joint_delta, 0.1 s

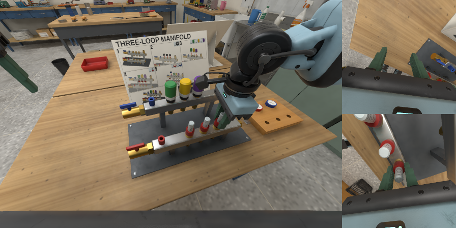R joints 154 38 -113 118 -67 77 157, 429 -155 122, 0 1 -100, 100 9 0, 26. L joints 151 64 -83 113 -63 115 -90, 397 329 263, 0 0 -100, 57 -82 0, 56. Torso joints 358. Base. Head 0 49. Camera 209 0 407, 66 0 -75, 0 -100 0

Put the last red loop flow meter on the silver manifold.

R499500499500503499508494 B500500500
